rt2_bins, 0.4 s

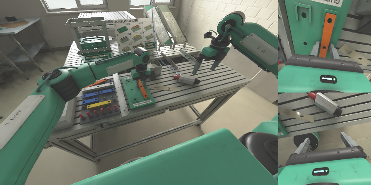R 449 -491 181, 0 -1 -100, 0 -100 1, 110. L 583 -180 36, 0 0 -100, 0 -100 0, 37. Camera 130 -27 484, 65 -20 -74, -30 -95 0

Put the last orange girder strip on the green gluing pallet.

0 128 128 128 128 128 128 0 131 134 139 128 128 120 170
